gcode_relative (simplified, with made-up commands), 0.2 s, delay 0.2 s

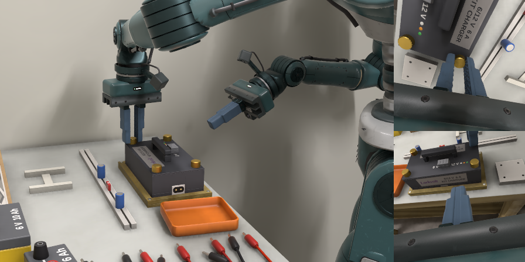R 362 29 99, 56 68 -47, 78 -63 1, 0. L 505 132 77, 1 0 -100, 60 80 0, 16. Base. Camera -40 1138 451, 35 -89 -30, -93 -38 3

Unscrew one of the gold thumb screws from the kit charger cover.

T1 G91 G1 X0.0 Y0.0 Z0.0 A0.0 B0.0 C0.0 S0.3
T2 G91 G1 X0.2 Y0.3 Z0.1 A0.1 B0.2 C22.6 S8.5
